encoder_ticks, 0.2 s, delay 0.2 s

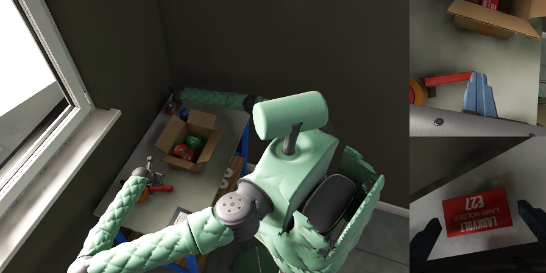R joints 55 24 -56 50 47 -52 17, 1084 -302 45, 50 4 -87, 8 -100 -1, 110. L joints 73 61 -99 121 82 -41 -13, 636 173 194, 13 -56 -82, -94 -33 8, 0. Torso joints 907. Base. Camera -194 612 1597, 46 -43 -77, -74 -67 -7
2669,2326,1406,2612,2579,1460,2244,110,2880,2743,927,3423,2979,1585,1903,0,907,0,0,2048

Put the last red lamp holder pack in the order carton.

2671,2312,1407,2583,2580,1475,2232,110,2880,2743,927,3424,2977,1585,1905,0,907,0,0,2048
